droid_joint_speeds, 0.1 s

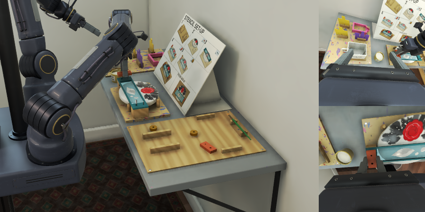R joints -37 74 45 55 127 -86 -103, 393 254 82, 0 0 -100, 0 -100 0, 25. L joints 33 -6 -34 113 52 62 82, 326 472 188, 78 -23 -58, -11 -96 24, 110. Torso joints 446. Base. Camera 42 -1453 838, 25 85 -47, 96 -29 -1

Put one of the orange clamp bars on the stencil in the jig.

[0.02, 0.02, -0.01, 0.05, -0.02, 0.05, 0.03, 1.00, 0.00, 0.00, 0.00, 0.00, 0.00, 0.00, 0.00, 0.00, -0.001, 0.000, 0.000, 0.00]
